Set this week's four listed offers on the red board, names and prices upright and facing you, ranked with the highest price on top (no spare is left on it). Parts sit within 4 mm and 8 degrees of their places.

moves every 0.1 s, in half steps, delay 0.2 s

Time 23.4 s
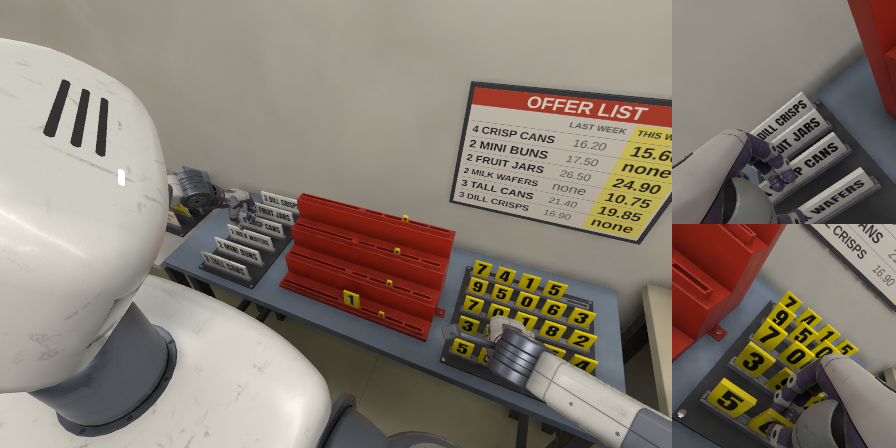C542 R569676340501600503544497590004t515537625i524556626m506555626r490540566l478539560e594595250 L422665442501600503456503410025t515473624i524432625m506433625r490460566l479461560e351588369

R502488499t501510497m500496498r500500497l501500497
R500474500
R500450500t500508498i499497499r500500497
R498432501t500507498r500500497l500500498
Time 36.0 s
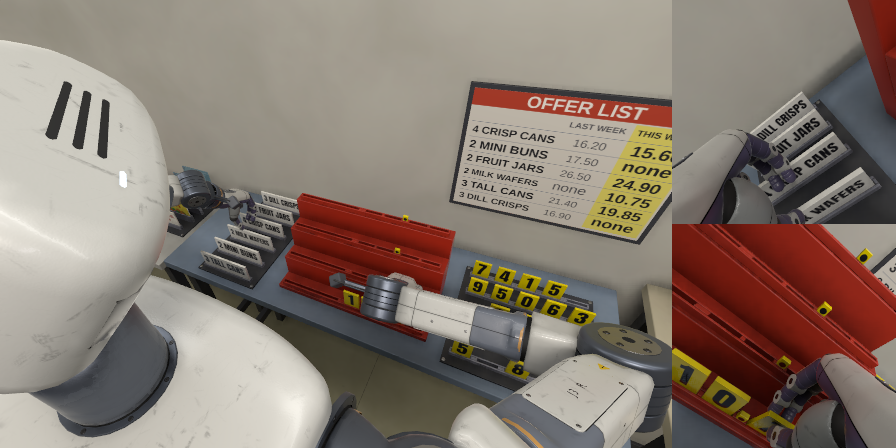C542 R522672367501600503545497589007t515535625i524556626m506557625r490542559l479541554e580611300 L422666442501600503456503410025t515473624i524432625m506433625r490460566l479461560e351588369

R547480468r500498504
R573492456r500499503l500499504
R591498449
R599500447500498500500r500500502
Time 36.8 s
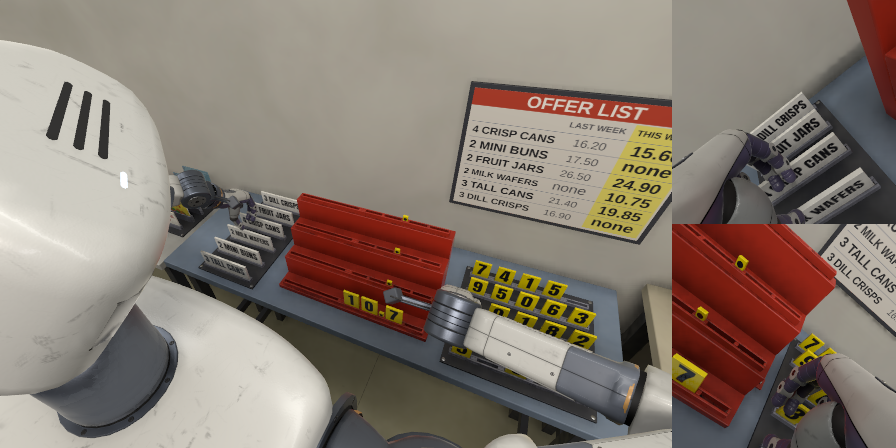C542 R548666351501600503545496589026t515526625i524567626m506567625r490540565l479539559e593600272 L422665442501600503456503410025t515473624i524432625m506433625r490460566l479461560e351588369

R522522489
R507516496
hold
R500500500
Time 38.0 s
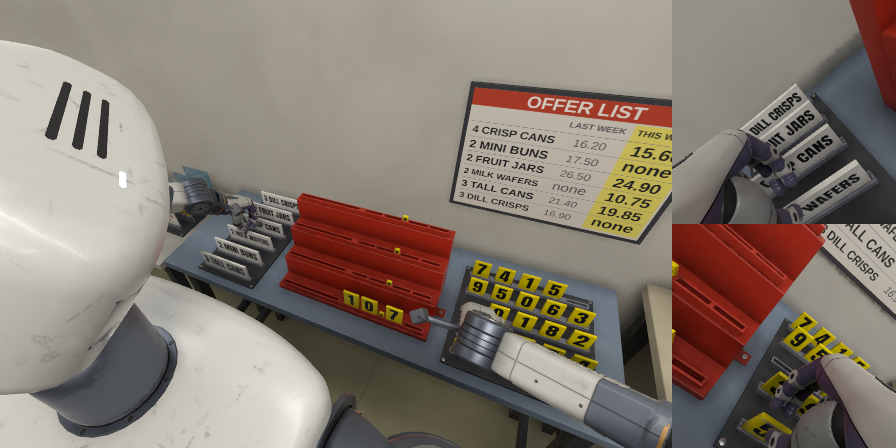C542 R557674346501600503545497589015t515532625i524561626m506562625r490540566l479539560e594599260 L422673442501600503456503410015t515468624i524438625m506438625r490460566l479461560e352590370

R502506499t500505500i499493500m500495500 L500508500t500495500i500506500m500505500
Rt500505500i499494500m500495500 Lt500495500i500506500m500505500
Rt500501499i499498499m500495500 Lt500495500i500506500m500506500
Rt500504499i500496499m500499500 Lt500496498i499502499m500502499
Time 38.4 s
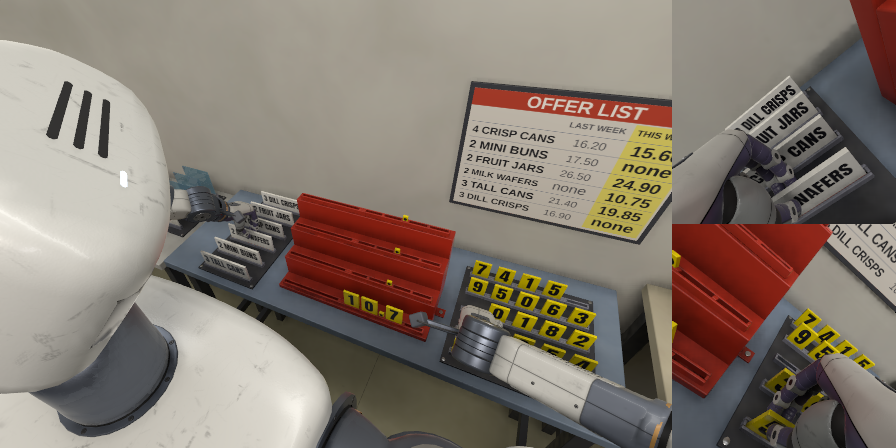C542 R557676347501600503545497589004t515536625i524555626m506556625r490540566l479539560e594599262 L422677442502600503456504410004t515463625i524444626m506444626r490460566l479461560e354591372

R500502500t501509497i499495498m500498498r500500498l500500499 Lt501488495i499504497m499504497r500500498l500500498
R500500500r500500497l500500497 L500500500t502482492i498506496m499506495r500500497
R500490500i499495498 L500488500t502481493i498508497m499507496l501500497
R500474500r500500497 L500472500t502483494r500500497
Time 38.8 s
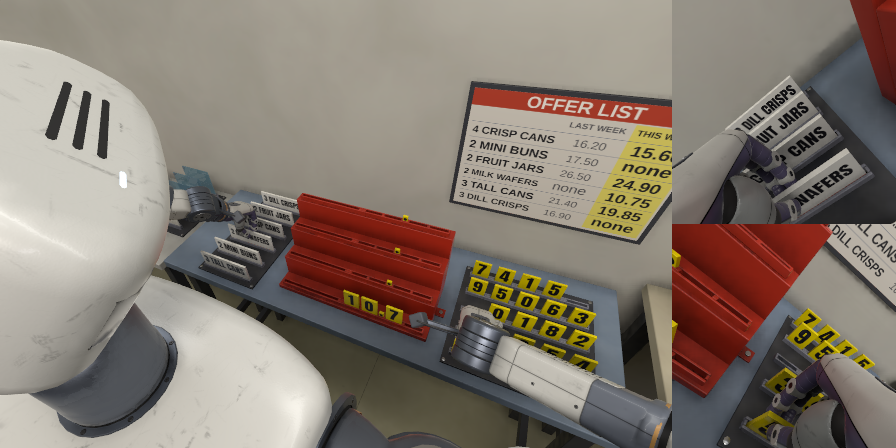C542 R557676347501600503545497589002t515537625i524554626m506555625r490540565l479539559e594599262 L422677442502600503456504410002t515462624i524445625m506445625r490460565l479461559e354591372

R500452500r500500497l501500498 L500448500i498509497m499508496r500500497l501499497
R500432500 L502430499
R496432501r500501497l500501498 L505430490r500500497l500500498
R487442506 L512442477r500500497l500500498
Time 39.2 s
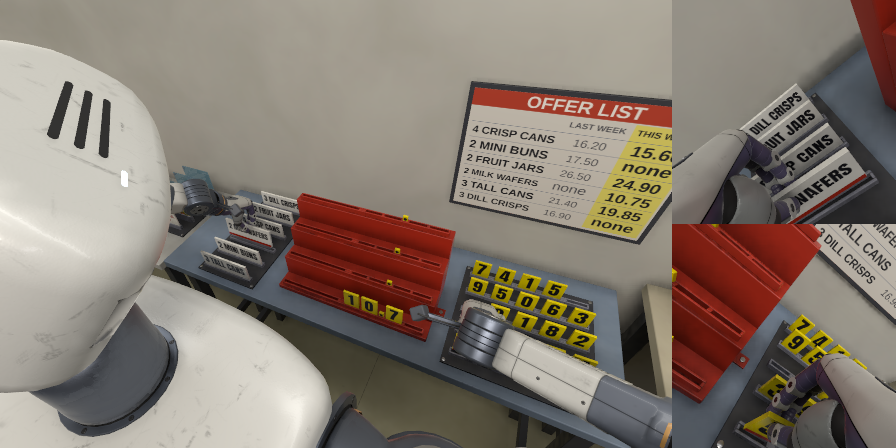C542 R557669347501600503545497589002t515537625i525553626m507555625r490540562l479539556e595597260 L422670442502600503456504410001t515461624i524445626m506445625r490460561l479460556e352589371

R464464523 L525460450
R443484538 L539472425r499499498l500499498
R424510549500498497500 L549484406500500503500
R419530553e473538610 L556490402
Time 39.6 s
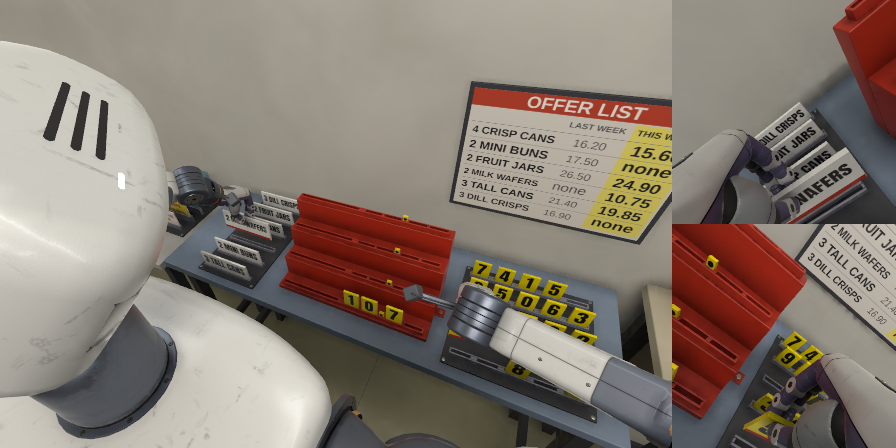C542 R552659350501600503545496589002t515537625i525553626m507555625r490541560l478540555e595594262 L425658435502600504456504410001t515461624i524445626m506445625r491460558l479460553e348586367

R425540548e468538598 L570498406501500502500r500499499l500499499
R441542539e468536574 L581506416503500503500
R464538523e477530544 L590516426
R485530510501500502500e489518518 L596520434500500503500t501484494r500499499l500500499
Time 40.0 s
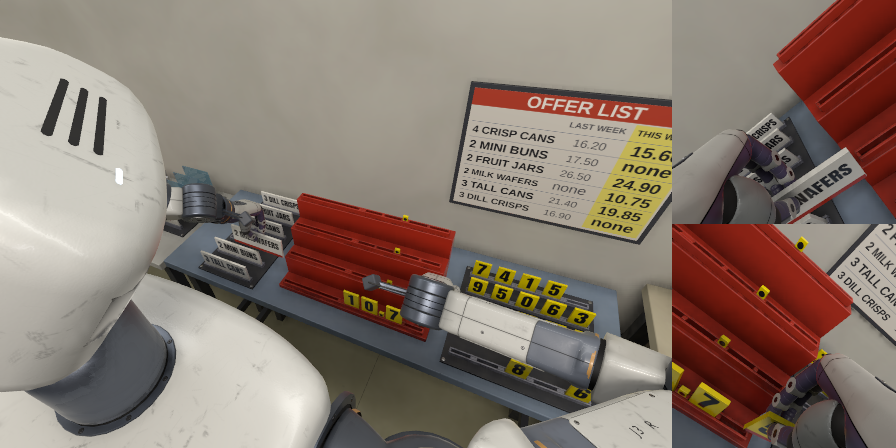C542 R536665360502600503544496590002t515537625i525553626m507555625r490541560l478540555e590601283 L438657415500600505456504410001t515461624i524445626m506445625r490459557l478459552e349587367

R497516503 L599526437500500503500e596532563
L596526440e603534557
L585528446501502502500e597536543
L572530455e584536531
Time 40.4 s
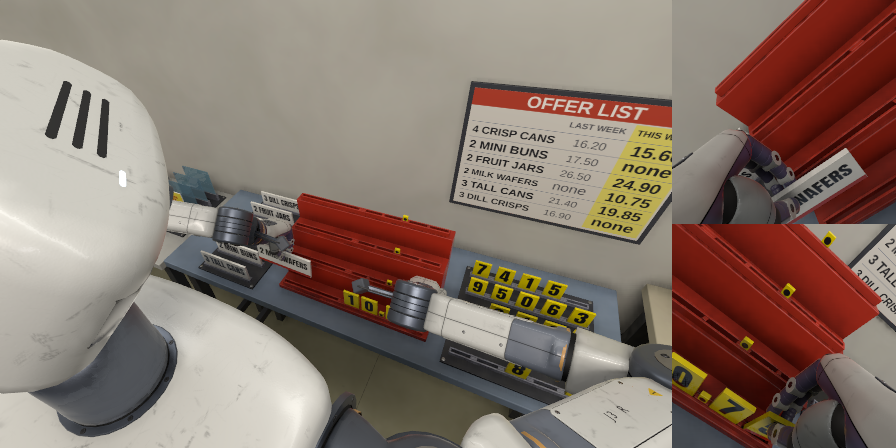C542 R533670362502600504544496590002t515537625i525553626m507555625r490541560l478540555e587606289 L458662402498600506456504410001t515461624i524445626m506445625r490458556l478459551e364593379

L546528471
L522526486
L506516495
L502506499
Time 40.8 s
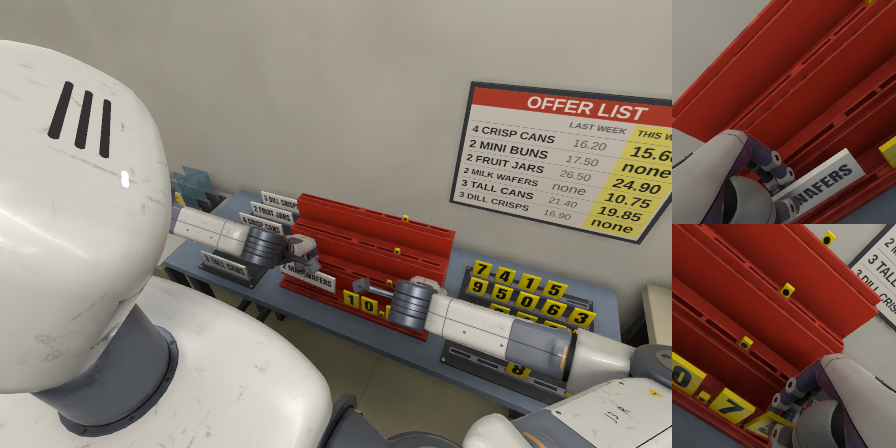C542 R533670362502600504544496590002t515537625i525553626m507555625r490541560l478540555e587606289 L470668393497600506456504410001t515461624i524445625m506445625r490458556l478459551e381600386

Rt502508498r500501499l500500499
hold
hold
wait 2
L498498501
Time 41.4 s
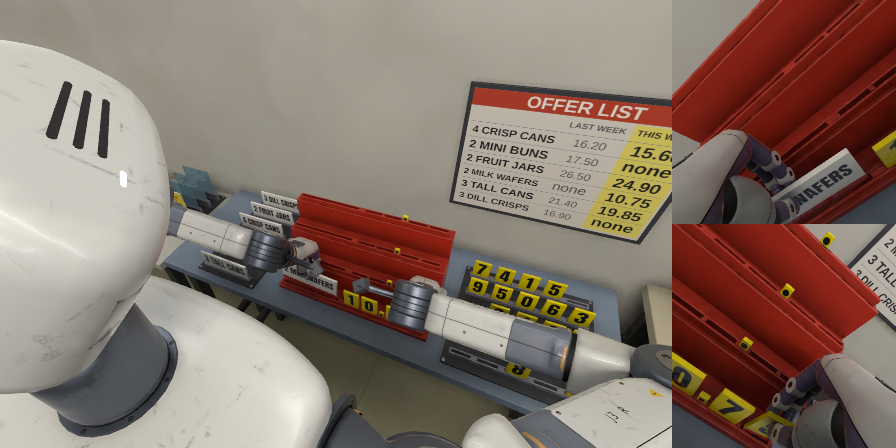C542 R533670362502600504544496590002t515537625i525553626m507555625r490542559l478540554e587606289 L471669393497600506456504410001t515461624i524445625m506445625r490458556l478459551e382601386

hold
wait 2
R500500503498512501500 L497506497506500495500
R500500503497520500500 L496508493511500491500
R498502504497516500500 L496508493508500494500
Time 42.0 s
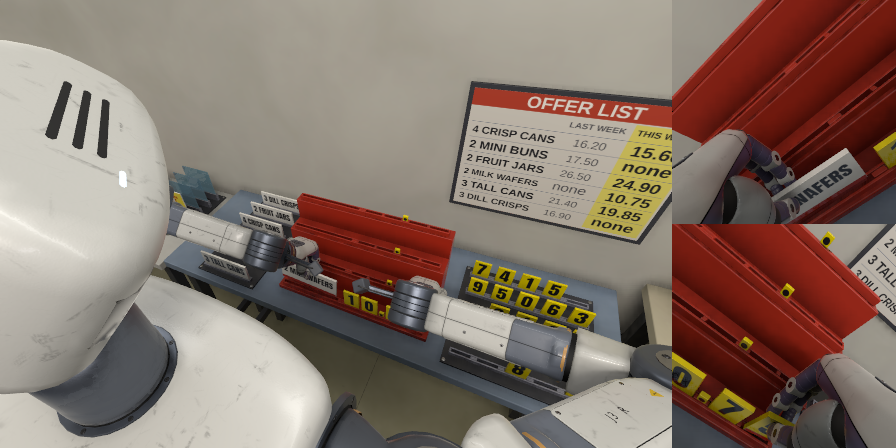C542 R533670362502600504544496590002t515537625i525553626m507555625r490542559l478540554e587606289 L471669393497600506456504410001t515461624i524445625m506445625r490458556l478459551e382601386

R498504501 L499506496
R500508500 L499508498
R502510499 L502508499
R500514500 L500508500
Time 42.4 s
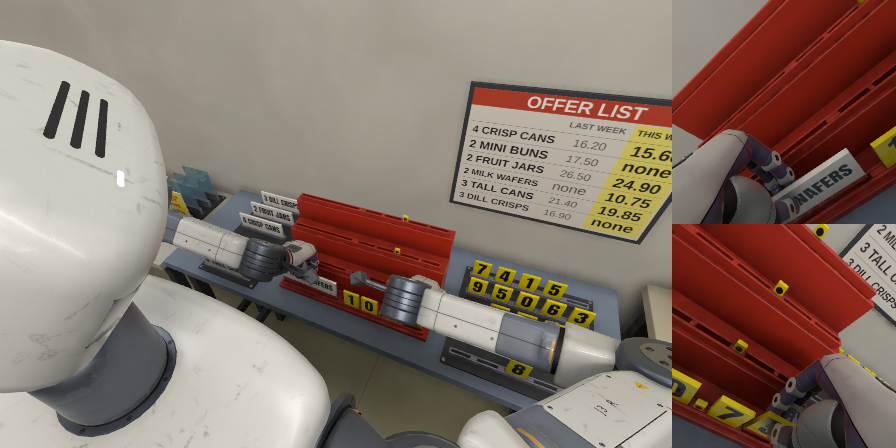C542 R533670363502600502553497585002t515537625i525553626m507555625r490542559l478540554e585607292 L470670392502599511456510411001t515461624i524445625m506445625r490458556l478459551e380603385

R500516500 L502508499
R500514500t503508498m499496499 L502510499
R500510500 L502510499
R500506500 L500508500500500497500
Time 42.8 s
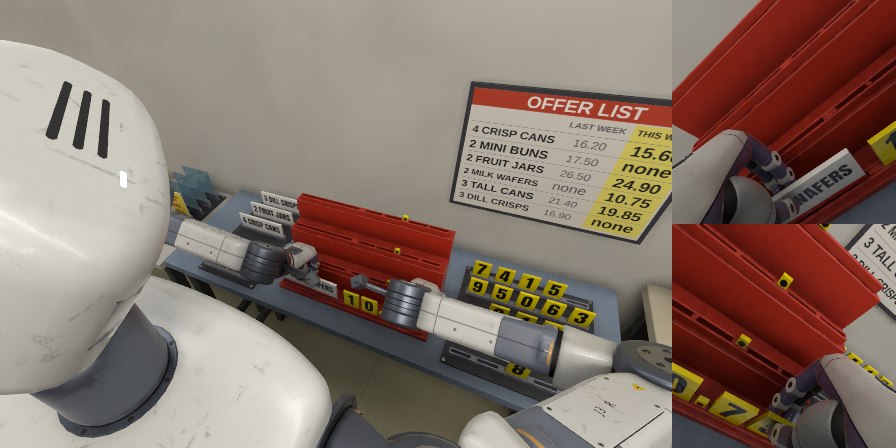C542 R533673363502600502553497585002t515537625i525553626m507555625r490542559l478540554e585608292 L471672392501599511456510411001t515461624i524445625m506445625r490458556l478459551e381604385

L498508501499500496500
L497508503498500494500
L497508503
L496506501497500497500
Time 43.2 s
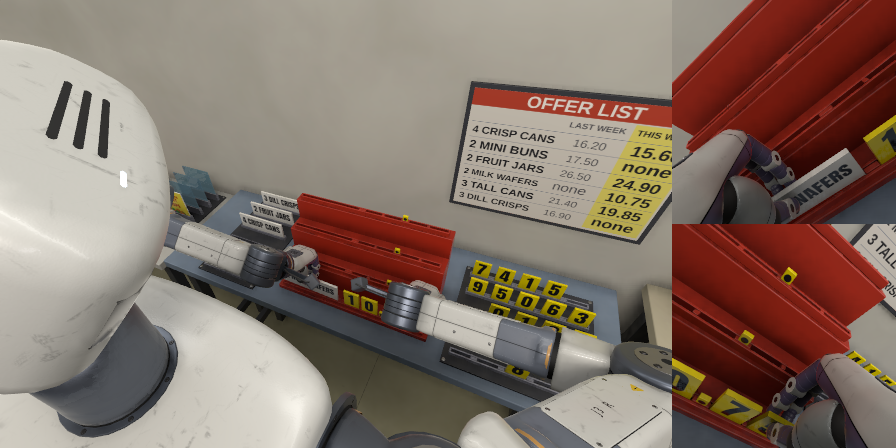C542 R533674363502600502553497585002t516537625i525553626m506555626r490542559l478540554e585609292 L471674392503599511456511411001t515461624i524445625m506445625r490458556l478459551e380605384

L497504500497500497500
hold
hold
hold
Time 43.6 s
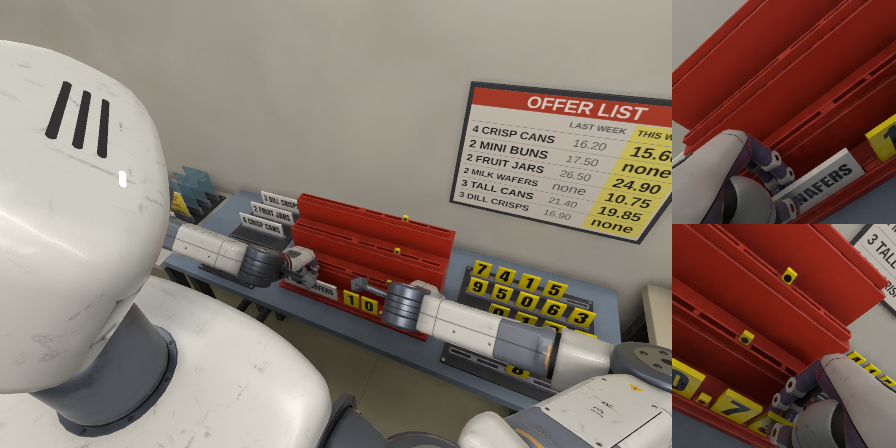C542 R533674363502600502553497585002t516537625i525553626m506555626r490542559l478540554e585609292 L470675392506599509456510411001t515461624i524445625m506445625r490458556l478459551e378606384

hold
R499500498t501506498i499496499m500498499 Lt501488496i498507497m500506498r500499500
R499498498t500502500i500499500m500499500 L499498498t500496499i499502499m500502499r500499500
R499494498t500499500i500501500m500501500 L497494497t500501500i500499500m500499500r500501500
R499488496t500497500i500505500m500503500 L497486497t500503500i500497500m500497500r500501500e497488503
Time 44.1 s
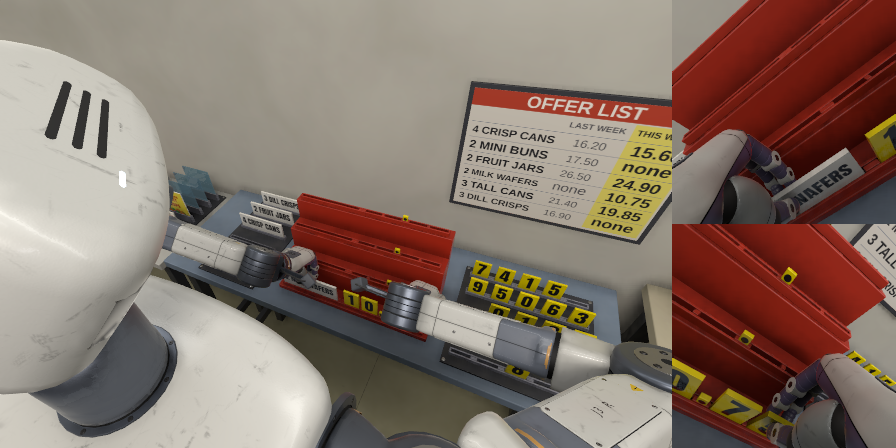C542 R533674362502600502553497585002t516537625i525553626m506555626r490542559l478540554e585609292 L470675392506599509456510411001t515461624i523445625m506445625r490458556l478459551e378606384

R499472493t500495500i500506500m500505500 L496470495t500505500i500495500m500495500e493480504
R504460492t500488499i500514499m500513499r500500502l500500502 L490456498t500512500i500487500m500488500r500501504l500501504e486474502
R526462491t500491499i499512499m500510499r500500503l500500503 L477456517t500510500i501490500m500490500l500501503e465472493
R554474493t500495499i499508499r499500504l500500503 L459468538t500506500r500501507l501502506e450464485
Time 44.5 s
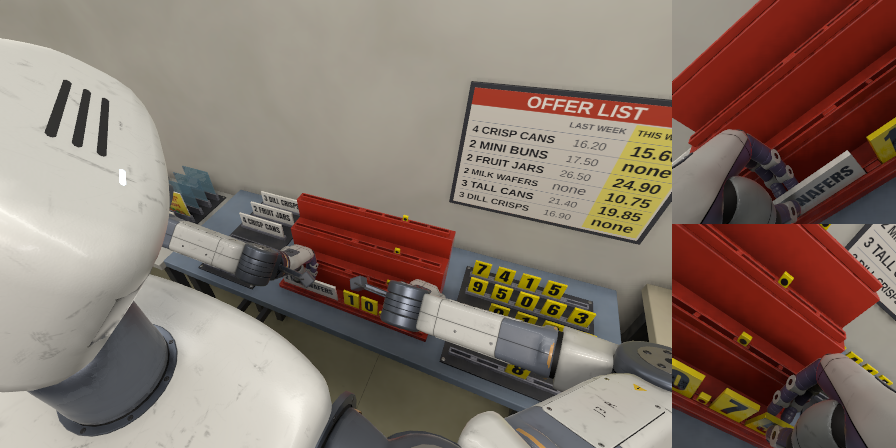C542 R533671362502600502553497585008t515534625i525557626m506558626r490542559l478540554e585608291 L470672392506599509456510411007t515464624i523442625m506442625r490458556l478459551e377604384

R580484495500496500500i499502500m500501500 L441476560r500501505l501500503
R601492498500494500500r500500502l500500502 L431480577497500503500r500501504l500500503
R609498499500494500500r500500502 L428486585r500500502l500500502
R611502500500494500500 L430490588497500503500r500500502
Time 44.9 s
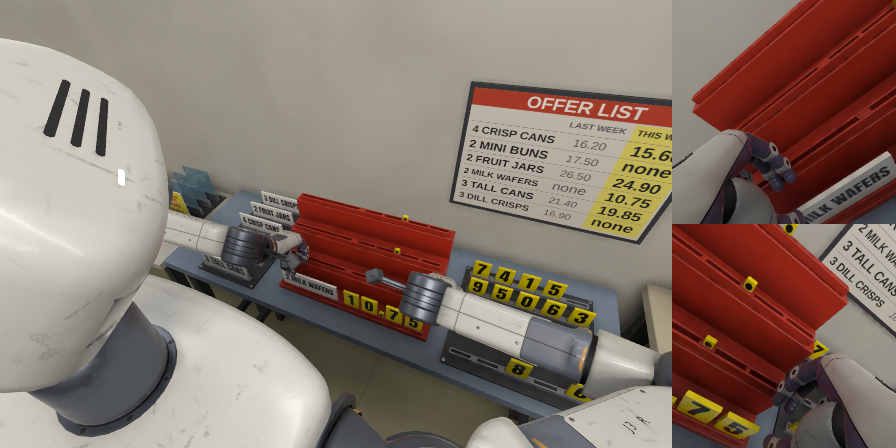C542 R542665360502600502552497585027t515526624i524568625m506568625r490542562l478540557e590602283 L462665399506599509456511411026t515474624i524433625m506432625r490460563l478460556e368596381

R608502503500494500500l501500501 L436498591497500503500
R612502505503494500500r500499501 L441502597497500503500l501500501e482478489
R610506503503494500500l501499501 L447506598497500503500e492480496
R608508503r500499501 L449508601497498503500
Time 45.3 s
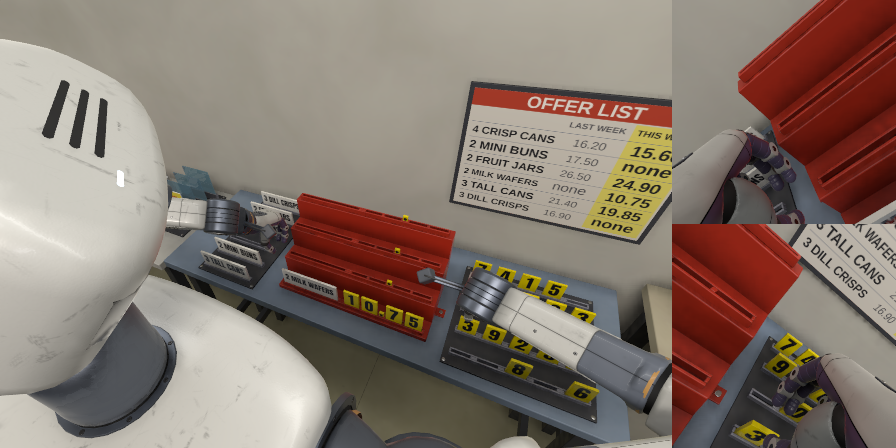C542 R565665360502600502548497588026t515526624i524568625m506567625r490542564l478540558e595596268 L447663417504600506456507410026t515474624i524432625m506432625r490460565l478460558e357591374

R599508502500496500500r500499501 L451512602l500501501
R584510503 L454512600498500501500
R554516502 L456516593
R527520501 L460518579
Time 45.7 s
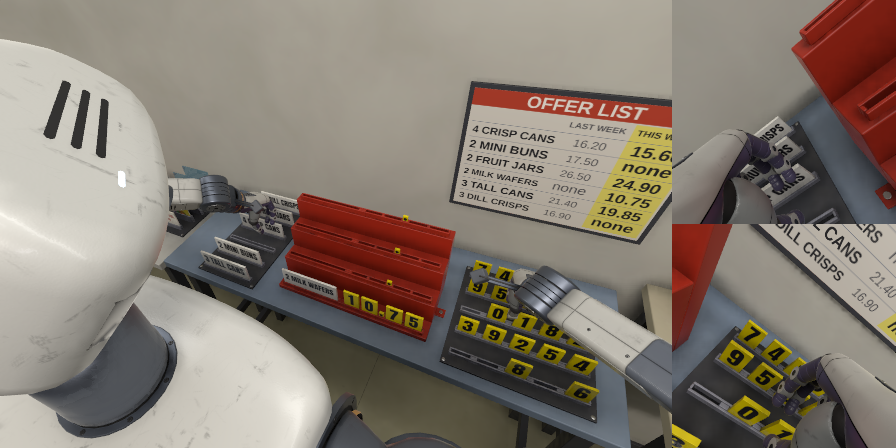C542 R587667361501600503545497589026t515526624i524568625m506567625r490541565l479539559e595592261 L436665438502600504456504410026t515473624i524432625m506432625r490460566l479461559e357588375

R508516501 L472522553
L486522527501500502500
L496514508
L498504501
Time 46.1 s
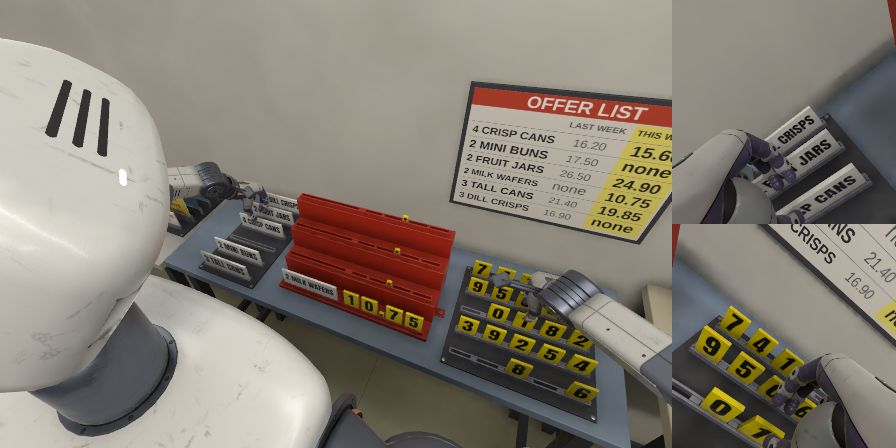C542 R595670361501600503544497590026t515526624i524568625m506567625r490540566l479539559e595593261 L428668454502600503456503410026t515473624i524432625m506432625r490460566l479461560e361589378

hold
hold
hold
R500508500t500504500i500495500m500496500
R500518500
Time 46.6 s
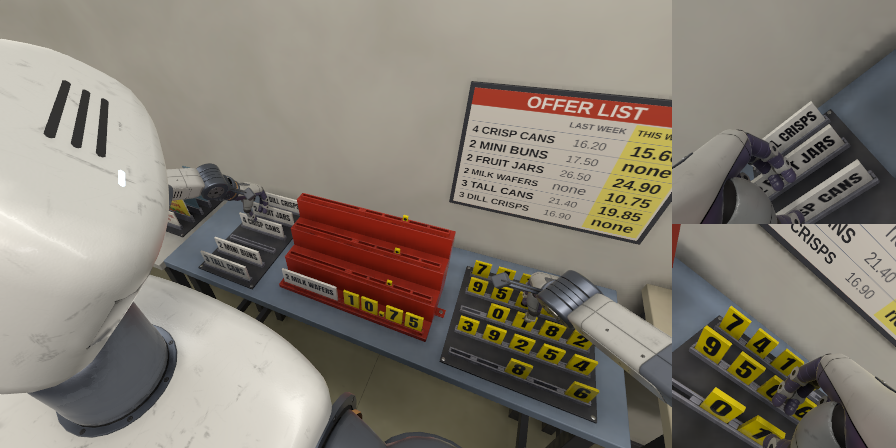C542 R595670361501600503544497590026t515526624i524568625m506567625r490540566l479539559e595593261 L428670455502600503456504410026t515473624i524432625m506432625r490460566l479461560e362590378

R500526500t500504500i500494500m500496500
R500528500t500504500i500494500m500496500
R500522500i500494500m500496500
R500514500t500504500i500494500m500496500
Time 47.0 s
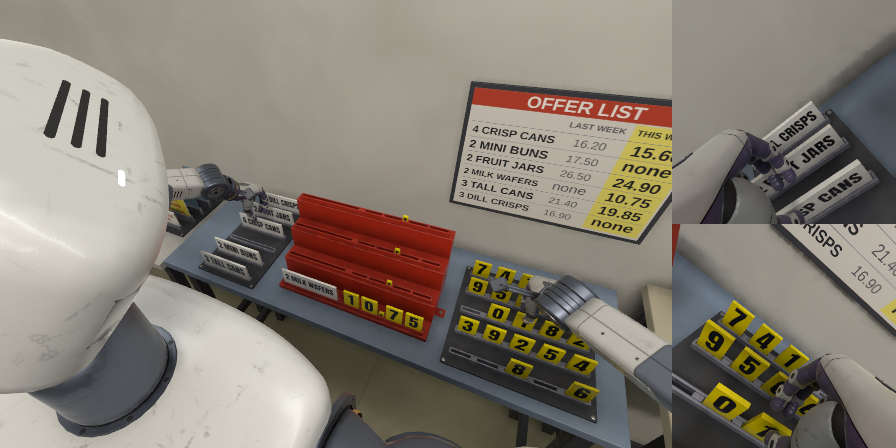C542 R595674361501600503544497590018t515530624i524562626m506563625r490540566l479539559e595594261 L428670455501600503456504410026t515473624i524432625m506432625r490460566l479461560e362590378

Rt500504500i500494500m500495500
Rt500504500i500494500m500496500
Rt500504500i500495499m500495500
Rt500502500i500498499m500495500
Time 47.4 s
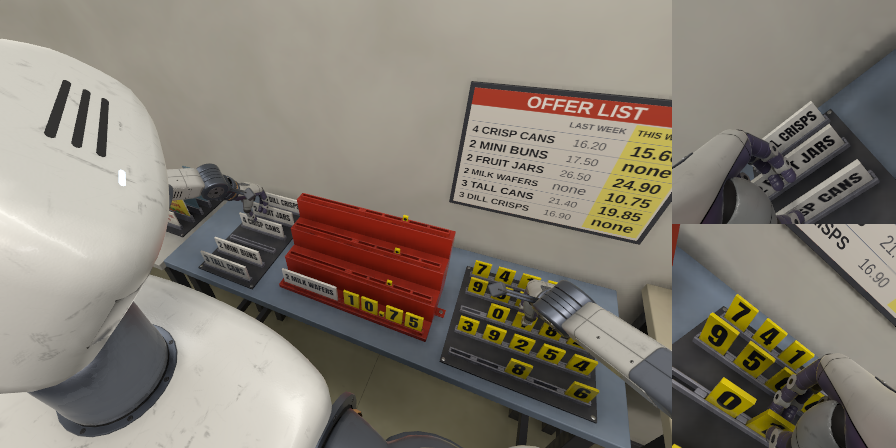C542 R595677361501600503544497590007t515534624i524555626m506558625r490540566l479539559e595596262 L428670455501600503456504410026t515473624i524432625m506432625r490460566l479461560e362590378

Rt500499500m500495500
R500498500t500503499i499497499m500500499
R500488500t500508498i499495499m500499499r500500498l500500499
R500474500i499496499m500500499r500500497l500500497
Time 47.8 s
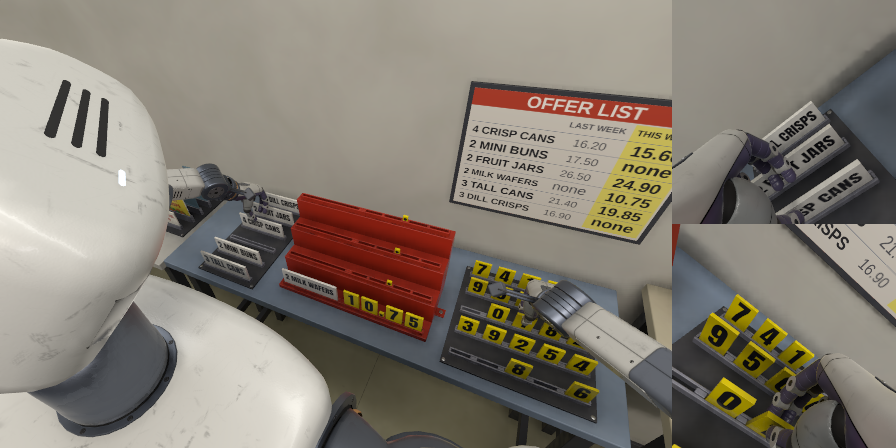C542 R595676361501600503544497590004t515534625i524553625m506553626r490540566l479539559e595596262 L428670455501600503456504410026t515473624i524432625m506432625r490460566l479461560e362590378

R500450500
R497430500m500498499r500500497e504470486
R490430503t501506498r500500497l501501498e504472492
R474444506l501501498e503478500
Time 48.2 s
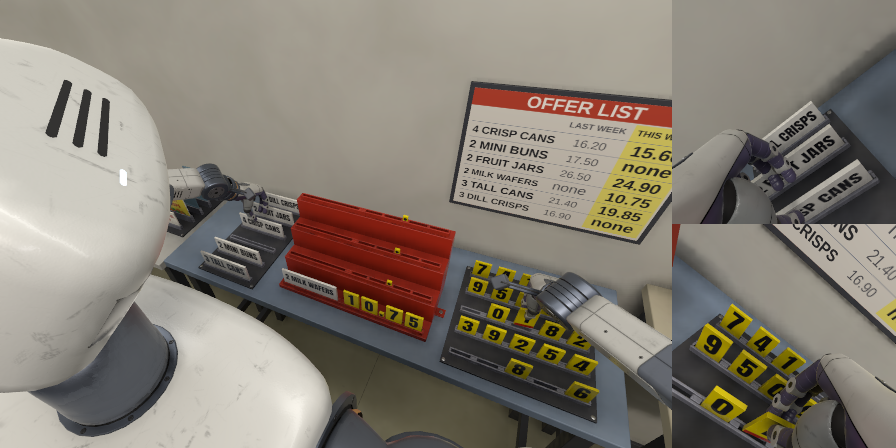C542 R595669361501600503544497590003t515536624i524552626m506555625r490540563l478539557e595594261 L428670455501600503456504410026t515473624i524432625m506432625r490460566l479461560e362590378

R444460514500500500500
R416468522r500501498l500501498
R397476527
R390476528
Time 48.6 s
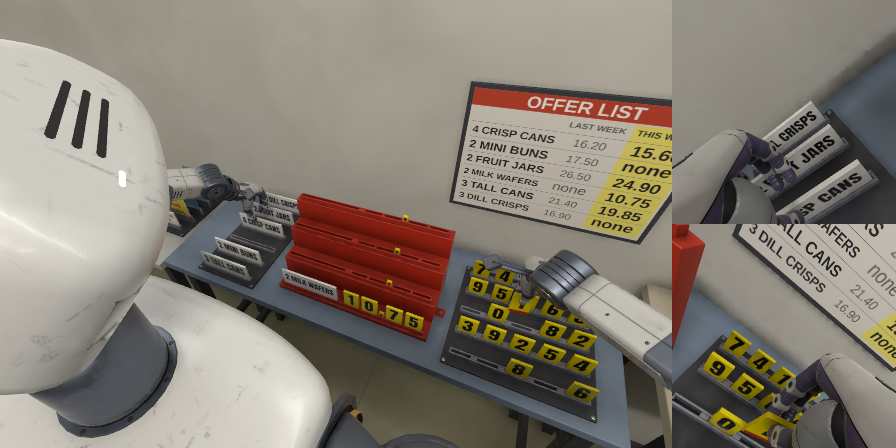C542 R587658363501600503544496590003t515536624i524552626m506555625r490540560l479540555e596589260 L428670455501600503456504410026t515473624i524432625m506432625r490460566l479461560e362590378

R387480528
R388480529
R390482531
R389484534e474504593
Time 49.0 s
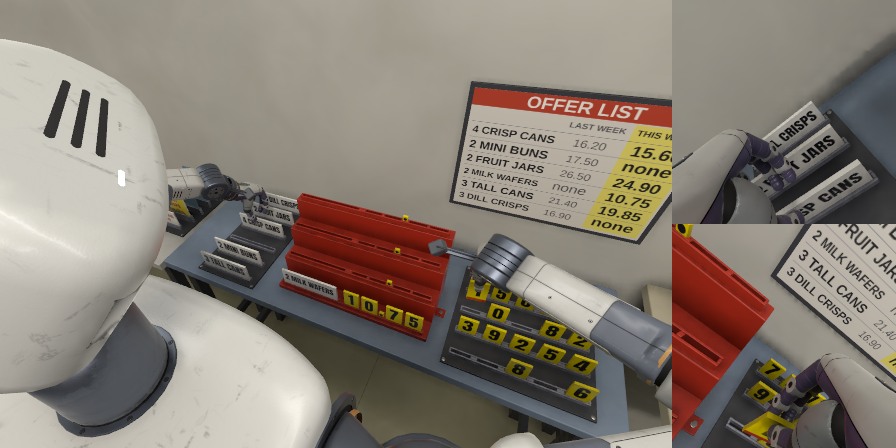C542 R564653369502600504544496590003t515536624i524552626m506555625r490541559l478541553e595591272 L428670455501600503456504410026t515473624i524432625m506432625r490460566l479461560e362590378

R389486536
R392488539
R392490542
R392494542t502506498m500497498r500501500
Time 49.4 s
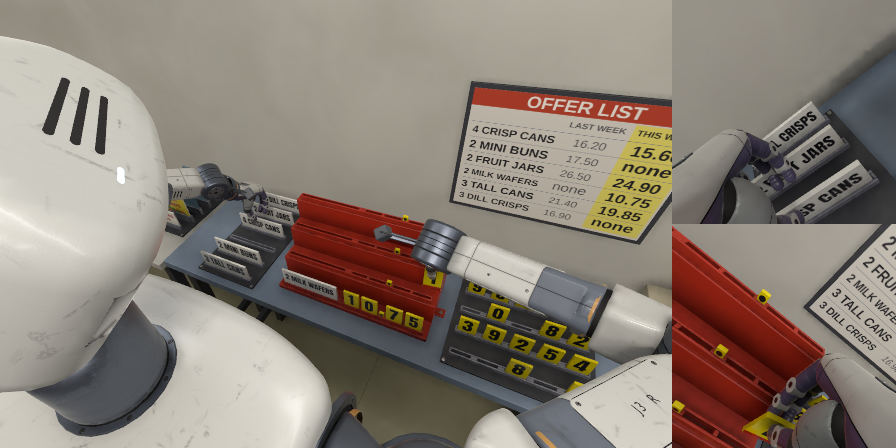C542 R541650376502600504544496590003t515536624i524552626m506555625r490541559l478541553e589592291 L428670455501600503456504410026t515473624i524432625m506432625r490460566l479461560e362590379

R390500544
R393506541
R403514538
R418520530
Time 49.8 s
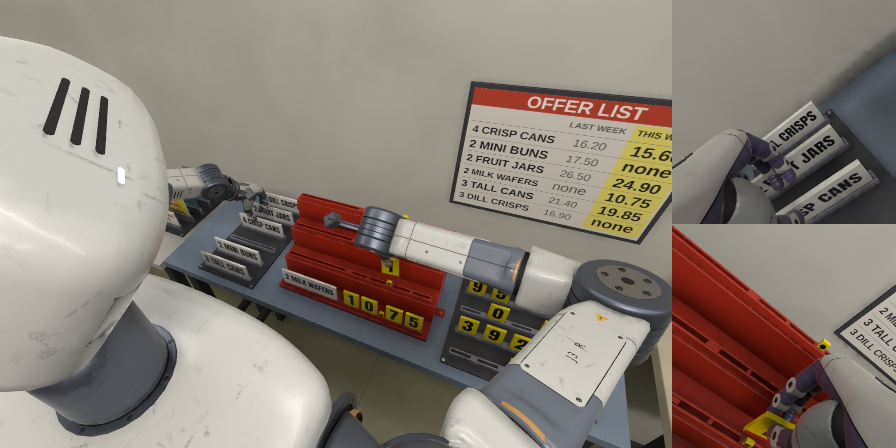C542 R518649385502600503544496590002t515536624i524552626m506554625r490542559l478541553e577595311 L428670455501600503456504410026t515473624i524432625m506432625r490460566l479461560e362590379

R449524520
R474522509
R491514502
hold
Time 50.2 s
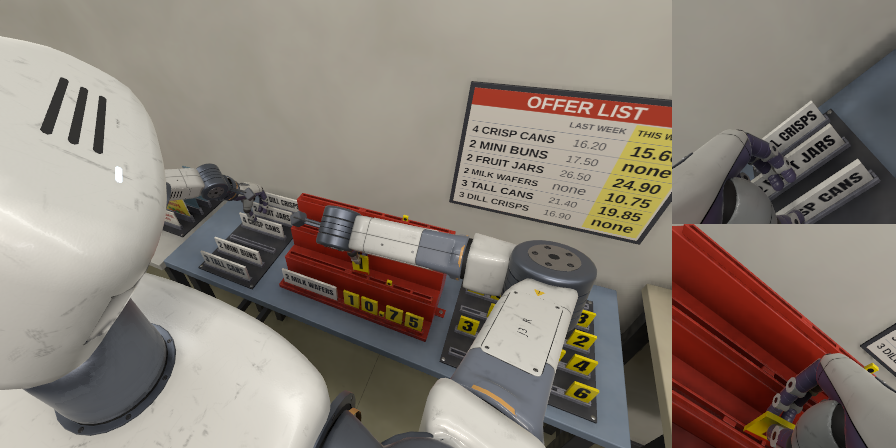C542 R504653391502600503544496589002t515536624i524552626m506554625r490542559l479541553e564598324 L427670455501600503456504410026t515473624i524432625m506432625r490460566l479461560e362590379

hold
R500500500
R500500500502500499500
hold
hold
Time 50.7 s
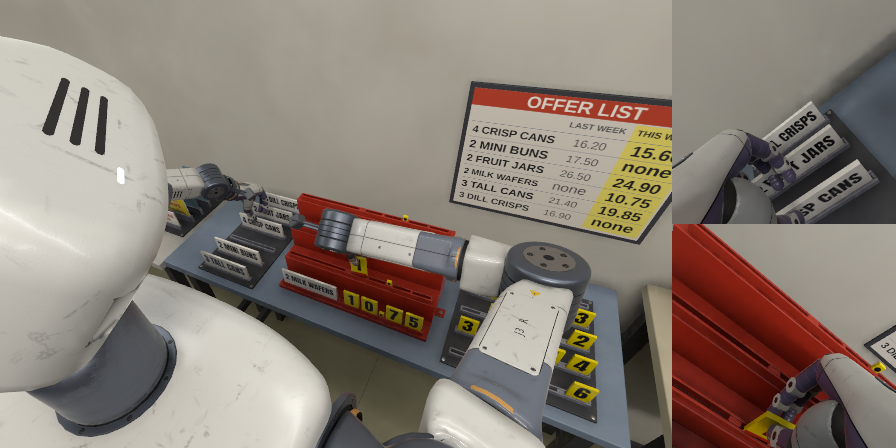C542 R503654391502600503544496590002t515536624i524552626m506554625r490542559l479541553e563599325 L428670455501600503456504410026t515473624i524432625m506432625r490460566l479461560e362590379

R503500500502508506500
R504502502505516509500
R504504502504514507500
R501504502
